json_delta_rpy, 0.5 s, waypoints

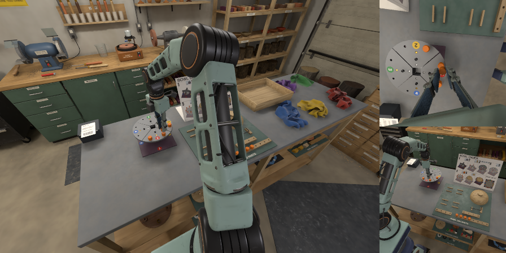R 575 -19 179, 0 -1 -100, -94 -35 0, 21. Base. Camera -5 100 716, 66 -31 -68, -43 -90 0

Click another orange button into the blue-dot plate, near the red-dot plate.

{"arm": {"position": {"x": 53.7, "y": 115.5, "z": 2.7}, "rotation": {"roll": 0.5, "pitch": -0.5, "yaw": 4.2}, "grip": 0.07}}
